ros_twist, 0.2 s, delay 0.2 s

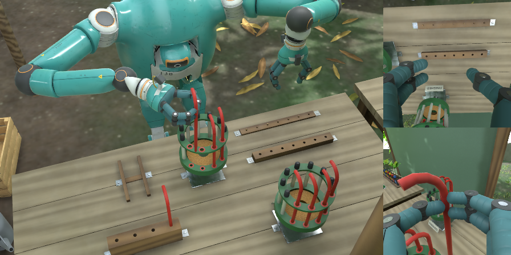R 585 -50 394, 71 70 -10, 70 -71 1, 2, tips 0 -12 129, 12 7 131, -12 8 130. L 453 287 292, 0 0 -100, 9 100 0, 56, tips 0 37 146, 12 -36 146, -12 -36 147. Base. Camera 1363 -259 1273, -63 16 -76, 28 96 -4

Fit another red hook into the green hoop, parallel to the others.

right_twist: {linear: {x: 0.000, y: 0.000, z: 0.000}, angular: {x: 0.00, y: 0.00, z: 0.00}}
right_gripper: {position: 0.000}
right_thumb: {thumb_x: 0.000, thumb_y: 0.000, thumb_z: 0.000}
right_index: {index_x: 0.000, index_y: 0.000, index_z: 0.000}
right_middle: {middle_x: 0.000, middle_y: 0.000, middle_z: 0.000}
left_twist: {linear: {x: 0.000, y: 0.000, z: 0.000}, angular: {x: 0.00, y: 0.00, z: 0.00}}
left_gripper: {position: 0.056}
left_thumb: {thumb_x: 0.000, thumb_y: 0.000, thumb_z: 0.000}
left_index: {index_x: 0.000, index_y: 0.000, index_z: 0.000}
left_middle: {middle_x: 0.000, middle_y: 0.000, middle_z: 0.000}
cmd_vel: {linear: {x: 0.000, y: 0.000}, angular: {z: 0.00}}
